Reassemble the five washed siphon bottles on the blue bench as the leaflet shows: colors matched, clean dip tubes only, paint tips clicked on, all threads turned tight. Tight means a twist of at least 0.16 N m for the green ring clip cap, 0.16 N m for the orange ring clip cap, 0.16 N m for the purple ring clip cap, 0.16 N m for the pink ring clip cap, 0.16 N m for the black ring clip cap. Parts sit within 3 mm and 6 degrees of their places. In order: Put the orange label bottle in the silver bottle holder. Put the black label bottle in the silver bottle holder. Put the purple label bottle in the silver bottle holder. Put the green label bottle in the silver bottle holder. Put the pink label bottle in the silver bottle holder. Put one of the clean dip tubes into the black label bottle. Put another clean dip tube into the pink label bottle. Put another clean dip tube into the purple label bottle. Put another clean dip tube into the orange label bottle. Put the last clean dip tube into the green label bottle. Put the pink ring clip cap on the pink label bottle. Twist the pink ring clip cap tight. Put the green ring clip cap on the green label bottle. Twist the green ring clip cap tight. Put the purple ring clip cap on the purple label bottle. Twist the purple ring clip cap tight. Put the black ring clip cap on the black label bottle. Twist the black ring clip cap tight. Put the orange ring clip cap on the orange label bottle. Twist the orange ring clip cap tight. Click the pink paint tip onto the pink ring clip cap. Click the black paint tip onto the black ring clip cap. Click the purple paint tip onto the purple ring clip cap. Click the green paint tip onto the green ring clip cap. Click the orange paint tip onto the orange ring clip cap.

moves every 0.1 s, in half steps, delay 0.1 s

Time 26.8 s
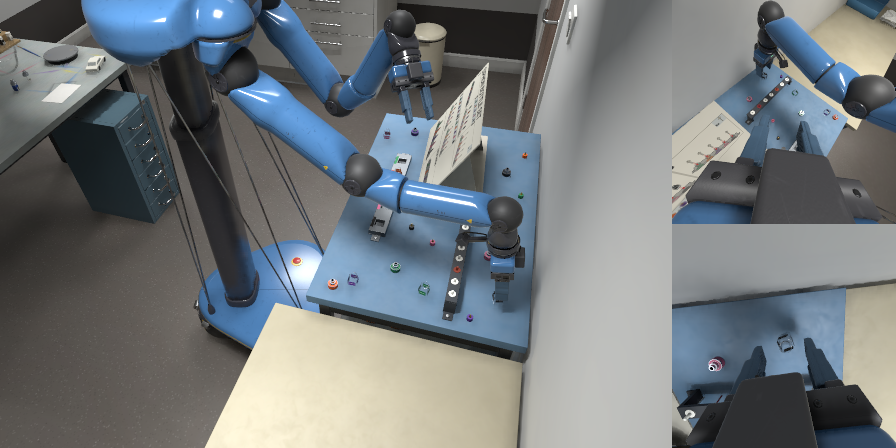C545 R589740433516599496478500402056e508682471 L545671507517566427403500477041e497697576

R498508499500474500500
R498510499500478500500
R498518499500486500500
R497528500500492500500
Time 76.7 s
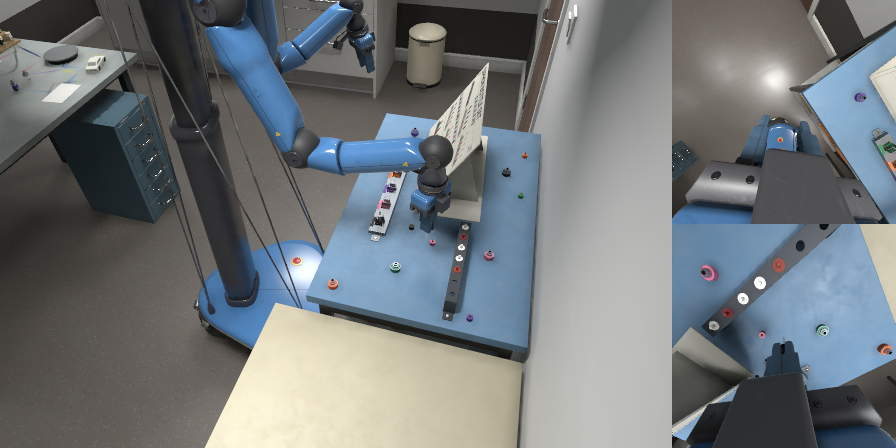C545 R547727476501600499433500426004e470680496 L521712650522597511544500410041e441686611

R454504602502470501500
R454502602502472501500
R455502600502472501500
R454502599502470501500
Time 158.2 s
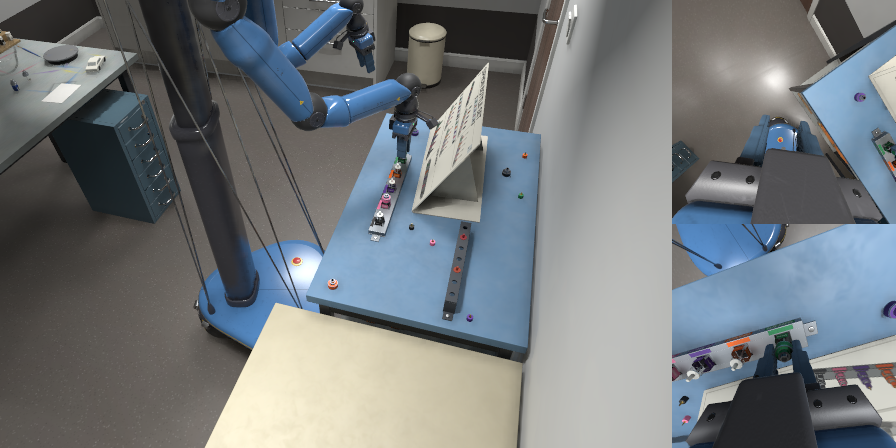C545 R544742568500600500559500581024e477674527 L521712650522597511544500410041e441685611

R500500503500610500500
R500500503500610500500
R500500503500610500500
R502500501501608498500
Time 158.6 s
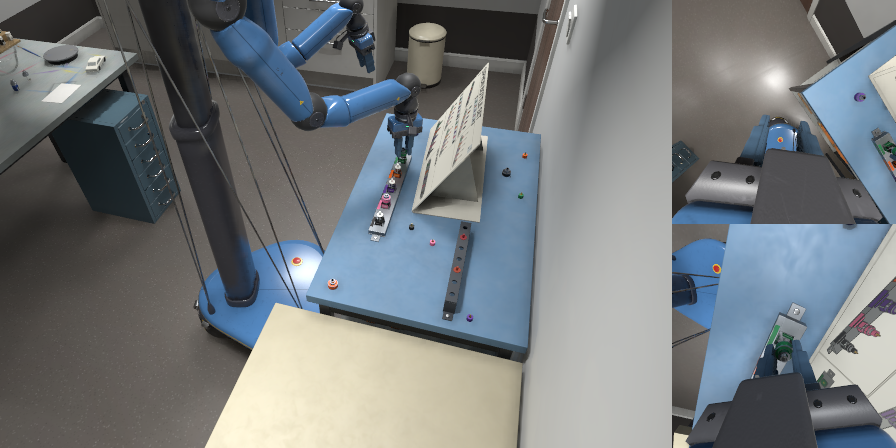C545 R544742568500600499598501519024e477674527 L521712650523597511544500410041e441685611

R502500501501608498500
R503498503501610498500
R503498503500610500500
R503500503501608498500
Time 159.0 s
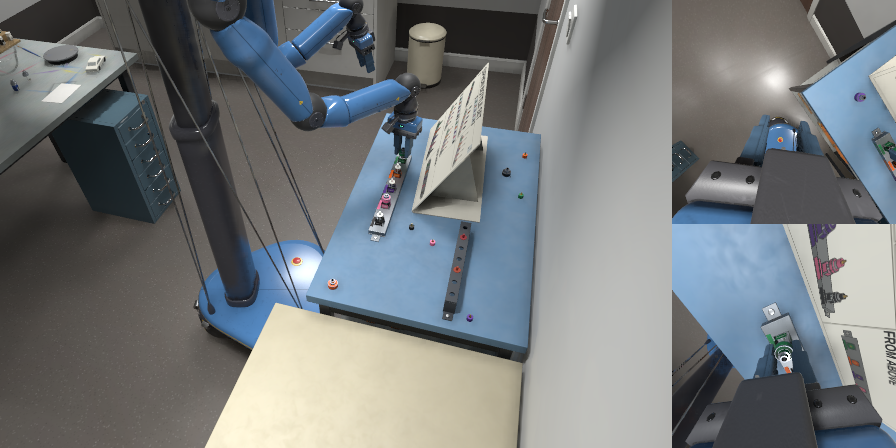C545 R544742568500600500580500440024e476675527 L521712650523597511544500410041e441686611

R502500501501608498500
R502500501501610498500
R502500501500610500500
R503498500500610500500
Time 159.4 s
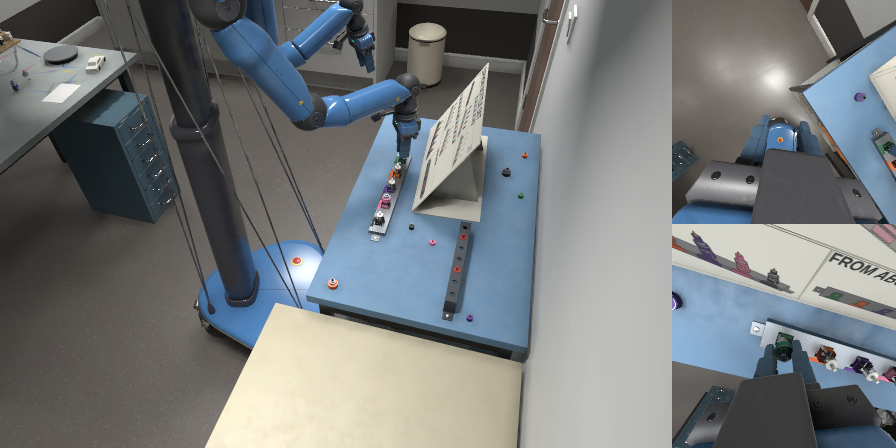C545 R544742568499600500499500400024e477674527 L521712650523597511544500410041e441685611

R503498500501610498500
R503500500500608497500
R503500500498608499500
R503500500498610499500
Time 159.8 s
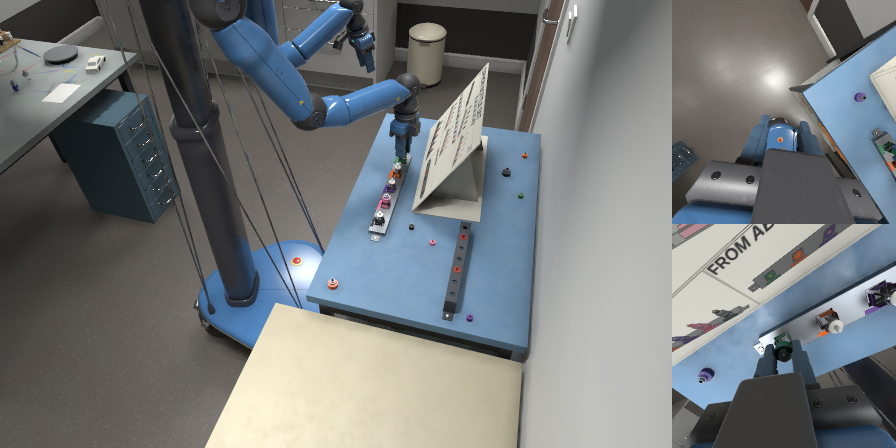C545 R544742569500600500432500426024e476675527 L521712650523597511544500410041e441686611

R501500498500610500500
R501500498501610498500
R501500498500610497500
R501498498498608499500
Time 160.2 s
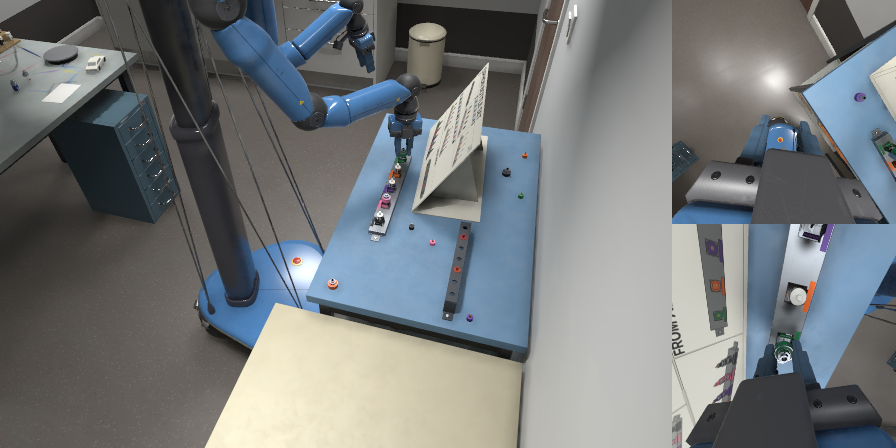C545 R544743568500600501400500502024e477675527 L521712650522597511544500410041e441685611

R501498498498608499500
R501500498500602500500
R500500500500562500500
R500500500498522499500
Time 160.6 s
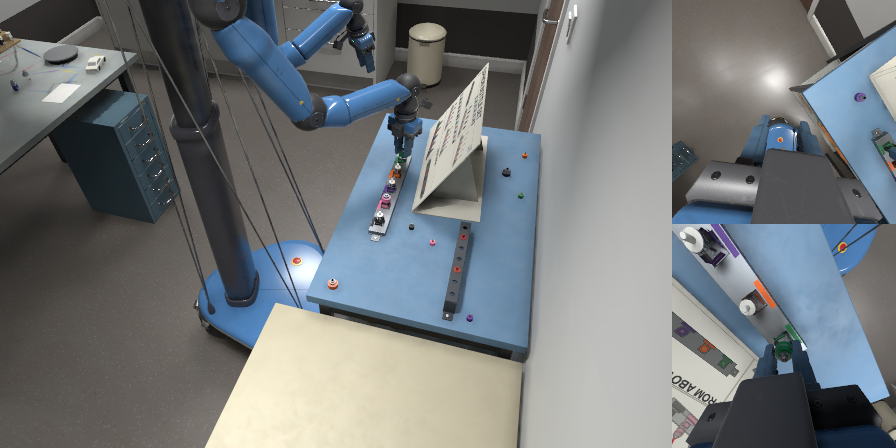C545 R544742568500600501429499571024e476675527 L521712650522597511544500410041e441685611

hold
R500500500500500500500
R500500500500498500510
R500500500500500500509
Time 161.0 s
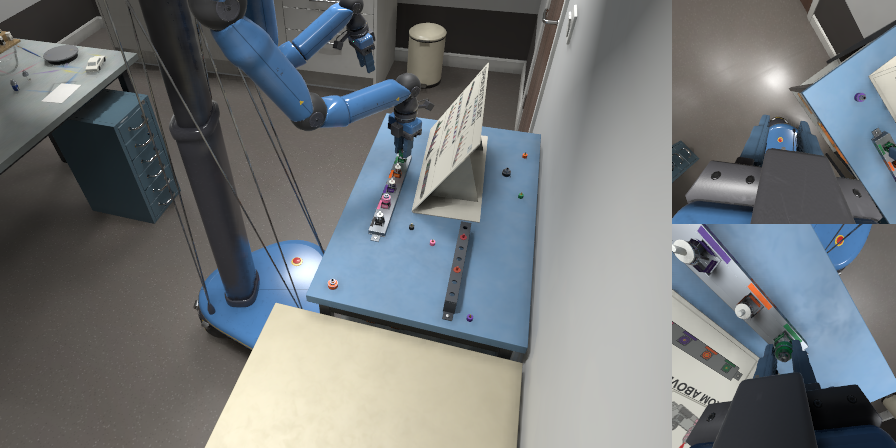C545 R544743568500600500432500573024e476675527 L521712650522597511544500410041e441685611

R500500500500500500500
hold
R500498500
hold
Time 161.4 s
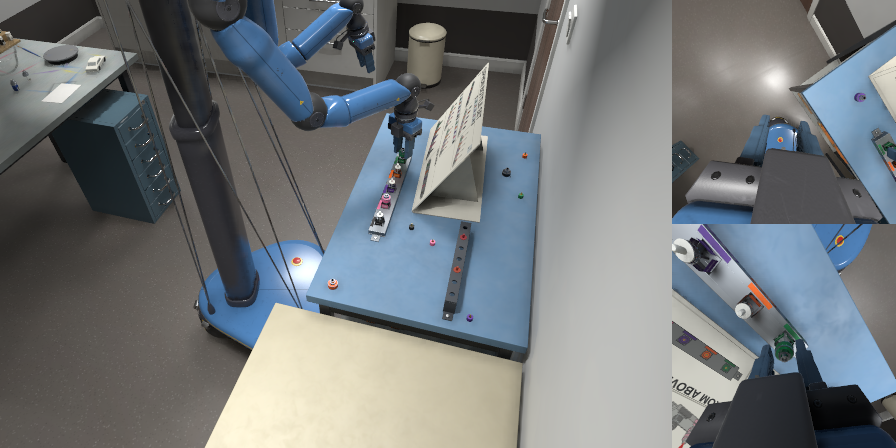C545 R544743568500600500432500573033e477674527 L521712650522597511544500410041e441685611

R500500500500492500500
R500500500500454500500
R500500500500412500500
R500498500500394500500
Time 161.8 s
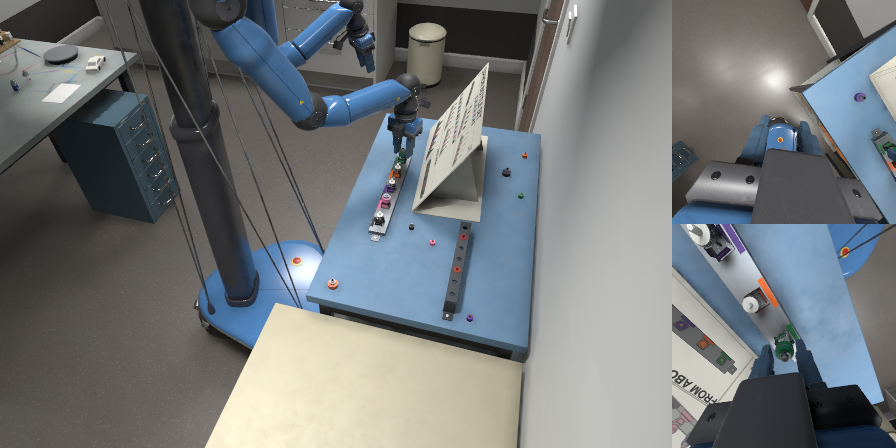C545 R544743568500600500411500545033e477674527 L521712650522597511544500410041e441685611

R500498500500392500500
R500500500500390500500
R498500499500390500500
R498500499500390500500
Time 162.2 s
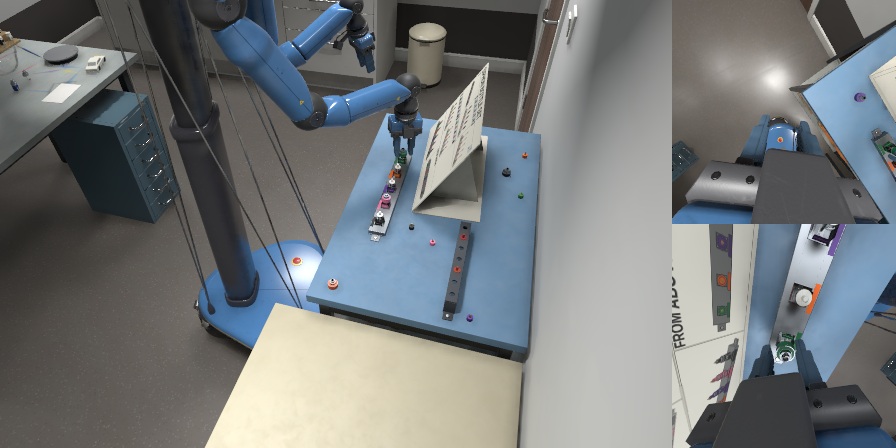C545 R544742568500600500407500464033e476675527 L521712650522597511544500410041e441685611

R500500500500392500500
R500500500500392500500
R500498500500390500500
R500500500500390500500
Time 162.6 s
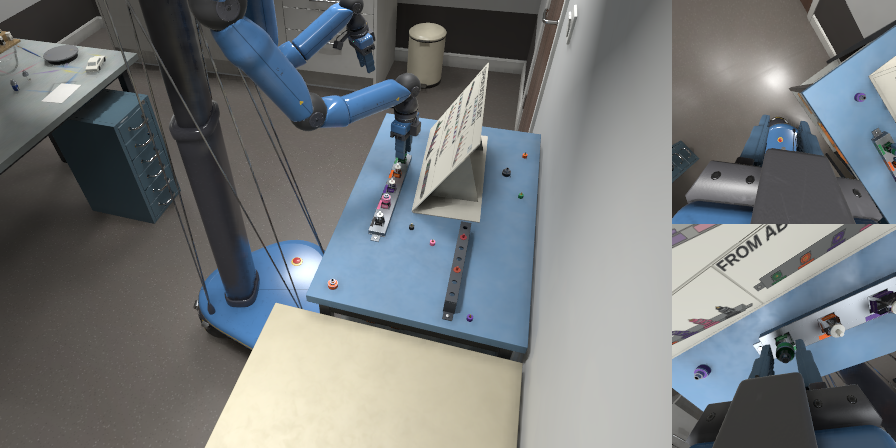C545 R544743568500600500455500411033e476675527 L521712650522597511544500410041e441685611

R500500500500392500500
R500500500500392500500
R500498500499392502500
R500498500499390502500
